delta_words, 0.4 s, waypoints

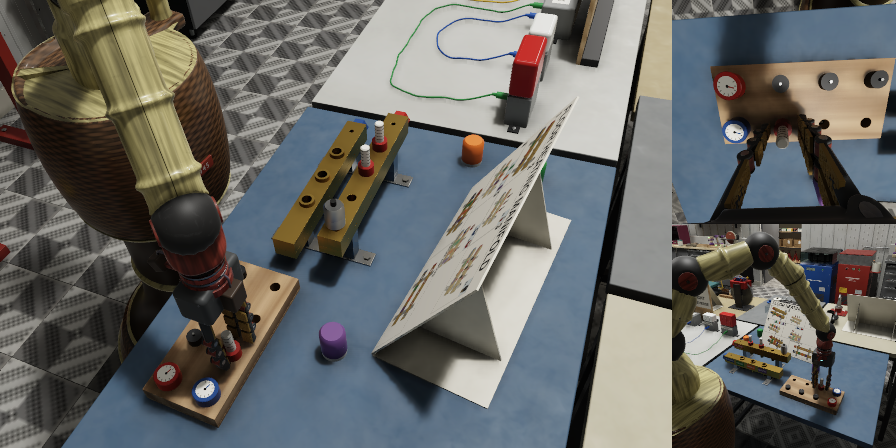R -223 805 510, -1 100 0, 41 0 91, 45. Base. Camera 859, -6 73 68, 100 8 0

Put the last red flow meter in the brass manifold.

R tipaway 0 close 39 B500500500
